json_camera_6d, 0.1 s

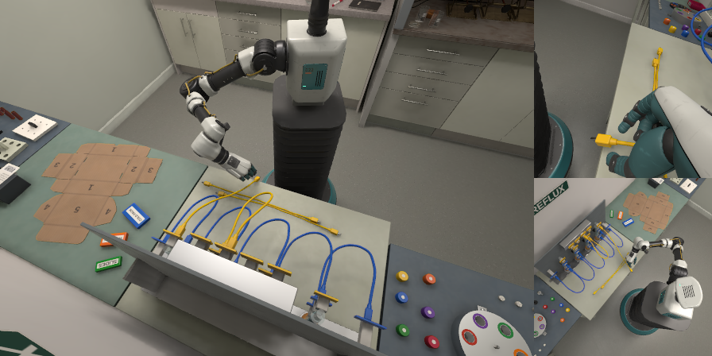R -74 -27 979, 25 30 92, 85 38 -36, 15, tips 15 26 125, 15 68 125, 7 43 74, -10 40 66, -21 39 59. Base. Camera 1679, -4 -57 -82
{"arm": {"position": [-0.074, -0.027, 0.979], "rotation": [0.456, -0.875, 0.165, 0.855, 0.379, -0.355], "gripper": 0.015, "thumb": [0.015, 0.026, 0.125], "index": [0.015, 0.068, 0.125], "middle": [0.007, 0.043, 0.074], "ring": [-0.010, 0.040, 0.066], "little": [-0.021, 0.039, 0.059]}, "base": [0.000, 0.000, 0.000]}

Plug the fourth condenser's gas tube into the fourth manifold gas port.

{"arm": {"position": [-0.072, -0.025, 0.979], "rotation": [0.452, -0.871, 0.190, 0.859, 0.368, -0.355], "gripper": 0.015, "thumb": [0.015, 0.026, 0.124], "index": [0.015, 0.068, 0.125], "middle": [0.007, 0.043, 0.074], "ring": [-0.010, 0.040, 0.066], "little": [-0.021, 0.039, 0.058]}, "base": [0.000, 0.000, 0.000]}
